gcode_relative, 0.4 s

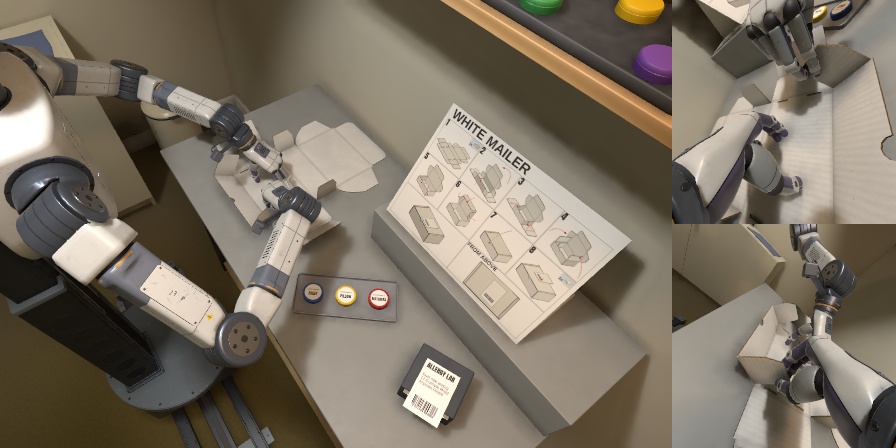R 455 -127 61, 6 21 -98, 0 98 21, 0, tips 14 40 124, 24 53 125, 6 53 124, -10 43 56, -22 42 51. L 505 1 17, 1 0 -100, -56 83 0, 65, tips 15 -6 124, 24 -87 125, 6 -85 125, -10 -40 63, -21 -39 57. Base. Camera 192 -782 997, 33 46 -82, 82 -57 0

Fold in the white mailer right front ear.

T1 G91 G1 X-0.4 Y0.3 Z-0.2 A0.0 B0.0 C0.0 S2.8
T1 M100 (thumb) -1.2 -15.9 4.6
T1 M100 (index) 1.7 9.6 3.1
T1 M100 (middle) -0.1 10.0 3.3
T2 G91 G1 X0.0 Y0.0 Z0.0 A0.0 B0.0 C0.0 S63.3
T2 M100 (thumb) 0.5 5.6 -0.2
T2 M100 (index) -0.3 -2.2 0.8
T2 M100 (middle) 0.3 -1.2 -0.2
T2 M100 (ring) 0.1 -0.9 -1.2
T2 M100 (little) 0.1 -1.0 -1.5
